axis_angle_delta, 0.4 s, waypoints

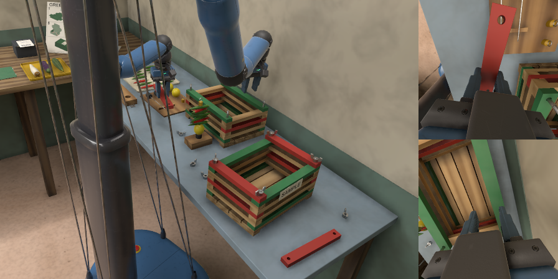R 590 -31 193, 8 17 -98, 93 -37 1, 42. L 377 271 124, 0 1 -100, 89 -46 0, 29. Base. Camera -612 -785 843, 66 52 -55, 65 -76 7

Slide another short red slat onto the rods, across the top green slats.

right position: -7.1 -9.6 1.3; rotation: -0.09 0.09 -0.99 15.0
left position: 7.7 -3.8 6.2; rotation: -0.01 0.00 -1.00 30.7; gripper: 0.0
base: 0.0 0.0 0.0
